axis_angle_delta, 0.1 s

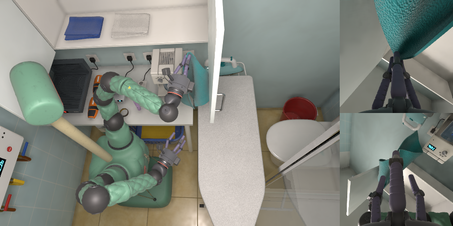R 432 64 1130, 50 87 0, -43 25 -87, 70. L 489 275 1517, 30 93 20, -52 34 -78, 6. Camera 543 -349 2297, -13 43 -89, 99 5 -12

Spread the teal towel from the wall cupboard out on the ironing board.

right position: 0.0 0.0 0.0
left position: 0.0 0.0 0.0; rotation: 0.60 0.62 0.50 0.1; gripper: 0.0
